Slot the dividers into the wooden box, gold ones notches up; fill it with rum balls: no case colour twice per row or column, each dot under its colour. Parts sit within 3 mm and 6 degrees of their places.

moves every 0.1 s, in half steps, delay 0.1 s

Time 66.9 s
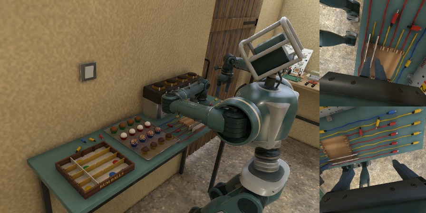C528 R613647587500600500567500574110e686610595 L573677550500600499426501567014e527625491

hold
hold
L498520501500502500500
L498538501e503510501
L498542501
L500534500501500502500
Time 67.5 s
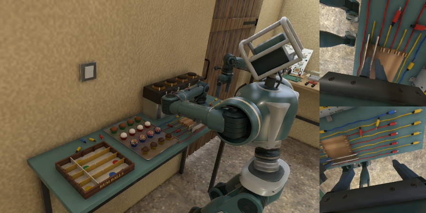C528 R613647587500600500567500574110e686610595 L573683550500600499426501568014e527626490

L500522500
hold
hold
hold
L500500500500500500495
hold
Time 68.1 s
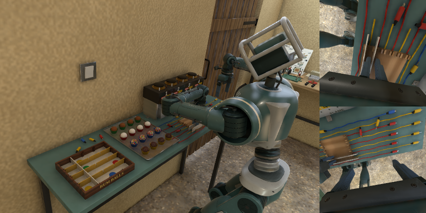C528 R613647587500600500567500574110e686610595 L573686550500600500426500568014e527628490

L500500500500500500497
hold
L500500500500500500497
hold
hold
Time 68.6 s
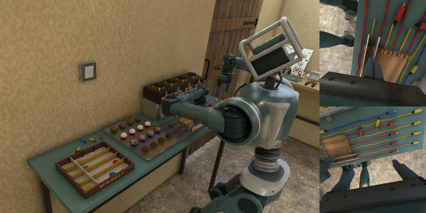C528 R613647587500600500567500574110e686610595 L573686550500600500426500568002e527628490

hold
L500490500
L500472500
L493450492500498500500
L481432481500492500500
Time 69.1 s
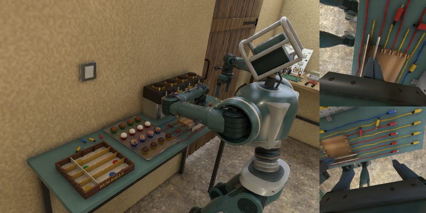C528 R613647587500600500567500574110e686610595 L573684550500600500426500568002e527627490

L456436458500484500500
L428460430500472500500
L409482413500464500500
L403496407498462501500e437492389
L403500407498462501500
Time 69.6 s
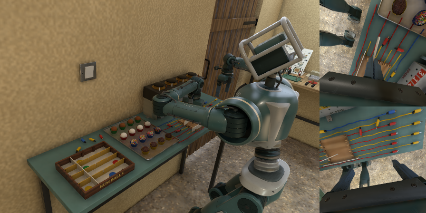C528 R613647587500600500567500574110e686610595 L559671536500600501415499552002e515622475

L404502407498462501500
L403502407500462500500
L403502407500462500500
L403500407498462501500
L403500407498462501500
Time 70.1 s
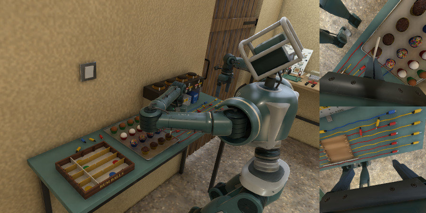C528 R613647587500600500567500574110e686610595 L533671511500600501402500519002e505621441

L405500406498462501500e514488383
L405500406500462500500e522484390
L403500407500462500500e528484401
L403500407500462500500
L403500407498462501500
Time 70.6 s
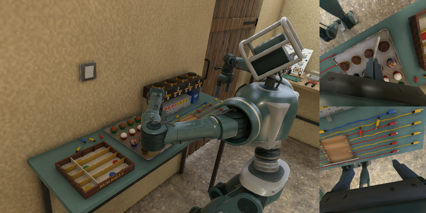C528 R613647587500600500567500574110e686610595 L507671486500600500401500484002e509618410

L404500409498462501500
L404500409500462500500
L403500407500462500500
L404500409498464501500
L404500409498464501500
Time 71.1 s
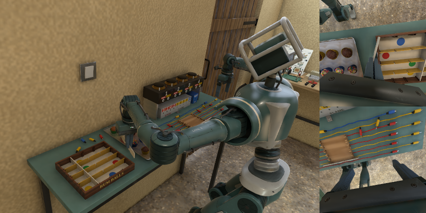C528 R613647587500600500567500574110e686610595 L481671460500600500413500450002e517617394

L410504415501464502500
L419510423501468502500
L442520445498478501500
L473532476498490501500
L494532497
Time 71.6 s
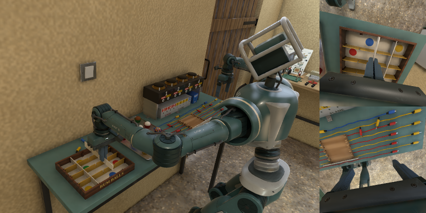C528 R613647587500600500567500574110e686610595 L459673438500600499432500427002e518617393

hold
hold
L501500502
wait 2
L499502503
L499506503502500499500
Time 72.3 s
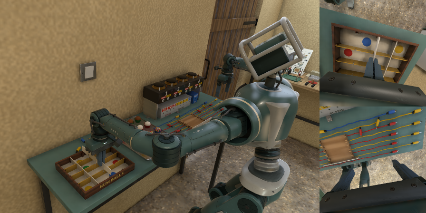C528 R613647587500600500567500574110e686610595 L458677438500600499432499426002e518617393

L499508503
L498510501
L498512501501500502500
L498512501504500503500
L500510500505500504500
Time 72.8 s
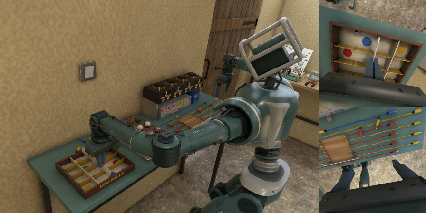C528 R613647587500600500567500574110e686610595 L458680439499600500432499426002e518618393

L500508500
L500508500
L500506500
L500506500501500502500
L504506498
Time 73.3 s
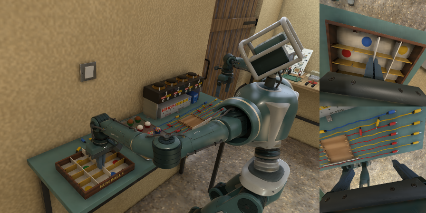C528 R613647587500600500567500574110e686610595 L458682439498600502432500426002e519618392

L504506498
L502506499499498498500
L500510500498500496500
L500512500497500495500
L498510501
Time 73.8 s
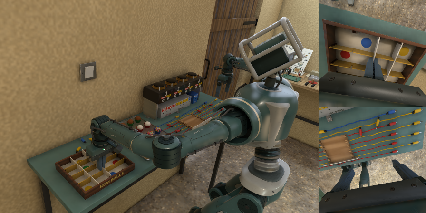C528 R613647587500600500567500574110e686610595 L458684438498600501432500426002e519618392

L498508501497500499500e493498508
L500508500e494494506
L501506502500500500500
L500506500
hold
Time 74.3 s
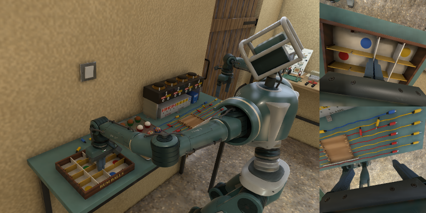C528 R613647587500600500567500574110e686610595 L458686438500600499433499426002e518618394

hold
L500504500500500500512
hold
hold
hold
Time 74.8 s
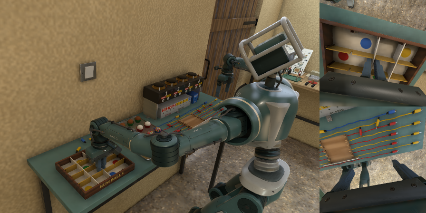C528 R613647587500600500567500574110e686610595 L458687438500600499433500426014e517618394

L500492500
L500476500
L507458508500502500500
L526446522500510500500
L551448543500520500500
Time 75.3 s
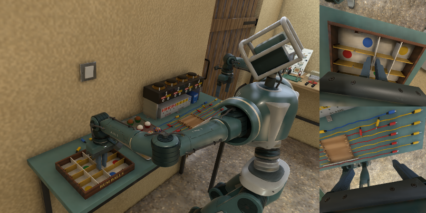C528 R613647587500600500567500574110e686610595 L459681440500600499432500427014e518617394

L575466566500528500500
L590486581500534500500
L597498586500536500500
L598500588499536498500
L598500588499538498500
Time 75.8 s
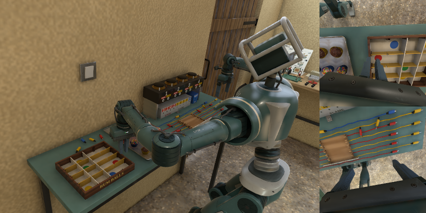C528 R613647587500600500567500574110e686610595 L481674459499600500414499449014e518617393

L598502588500538500500e474504544
L598502588500538500500
L596500589502536499500
L598502588501536497500
L597500586499536498500
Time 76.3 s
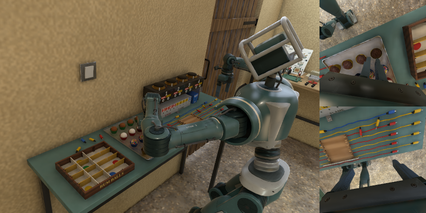C528 R613647587500600500567500574110e686610595 L507674483499600500402499482014e511619406

L595500587500538500500e473508601
L595500587502538499500
L598500588502536499500
L598500588500536500500
L598500588499536498500
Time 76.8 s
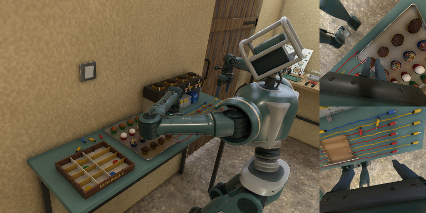C528 R613647587500600500567500574110e686610595 L534674507500600500401500516014e505622434

L596500589499536498500e520500628
L598500588502538499500
L598500588502538499500
L597500586502536499500
L593500583502534499500
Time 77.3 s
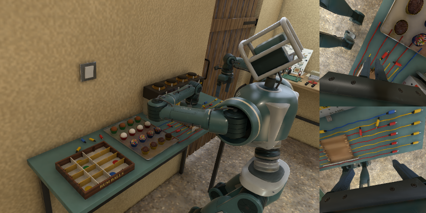C528 R613647587500600500567500574110e686610595 L560674530500600499413500549014e512623469

L585498577502532499500
L568504561500526500500
L540516535500516500500
L515522515
L502514504
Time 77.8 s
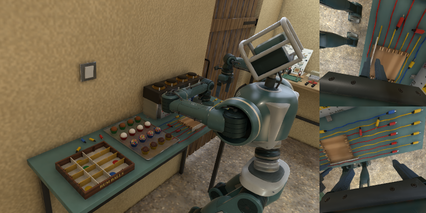C528 R613647587500600500567500574110e686610595 L577677546499600499426500567014e526624490

L500504500502500499500
hold
hold
hold
L500518500
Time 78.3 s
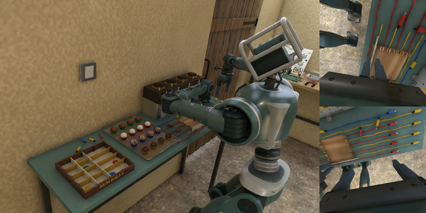C528 R613647587500600500567500574110e686610595 L577678546500600500426500567014e527625490

L501536502
L501542502
L500536500500502500500
L500522500
hold
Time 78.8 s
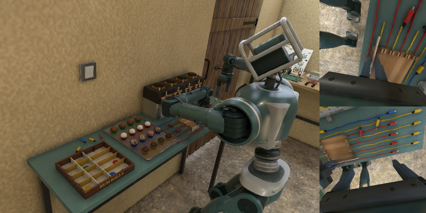C528 R613647587500600500567500574110e686610595 L578686546500600500427500568014e527629490

hold
L500500500
L500500500500500500495
hold
L500500500500500500497
hold
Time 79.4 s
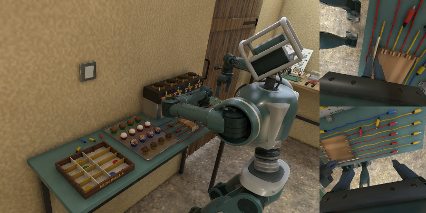C528 R613647587500600500567500574110e686610595 L577686546500600500427500568007e527630490

L500496500500500500497
L500482500
L496462497500498500500
L486440487500494500500e484464491
L471430472500488500500
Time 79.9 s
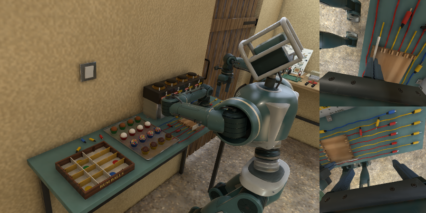C528 R613647587500600500567500574110e686610595 L577682546500600500426500568002e527628490

L439446447500476500500
L413472424500464500500
L399490412500458500500
L398500410498458501500
L398502410498458501500e452494376
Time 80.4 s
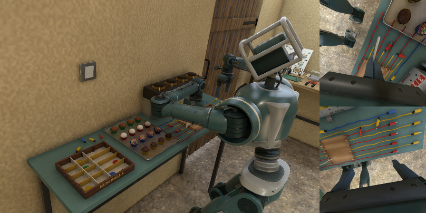C528 R613647587500600500567500574110e686610595 L560671531500600501412500547002e513623472

L398502410498458501500
L399500412500458500500
L399500412500458500500
L399500412498460501500
L399502412497460499500
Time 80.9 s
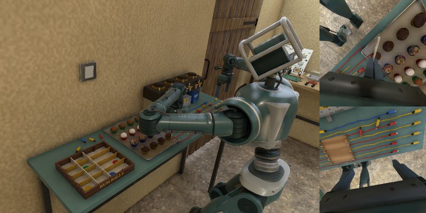C528 R613647587500600500567500574110e686610595 L533671507500600501400500510002e505622437

L399500412498458501500
L399500412500458500500e526480397
L399500412500458500500
L398500414500458500500
L400500413498458501500
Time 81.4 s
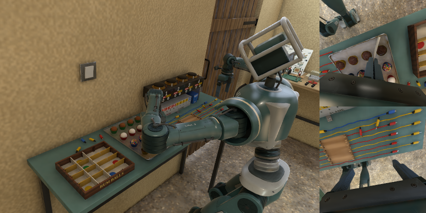C528 R613647587500600500567500574110e686610595 L505671482500600500404500471002e510618407

L399500412498460501500
L399500412498460501500
L401500415501458502500
L410506424501462502500
L425514434498470501500
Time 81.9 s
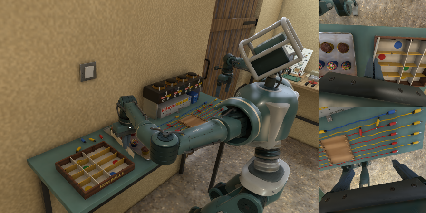C528 R613647587500600500567500574110e686610595 L478671459500600500422500437002e517617394

L457528462498482501500
L484536488
L498524501
hold
L501500502
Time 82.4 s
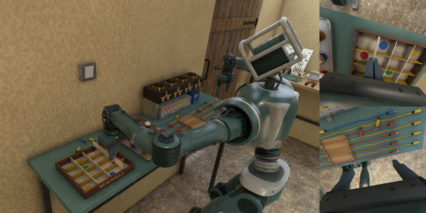C528 R613647587500600500567500574110e686610595 L468677449500600499433499426002e518618393

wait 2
L501502502
L499506503
L499510503
L498512501502500499500
L498512501503500501500
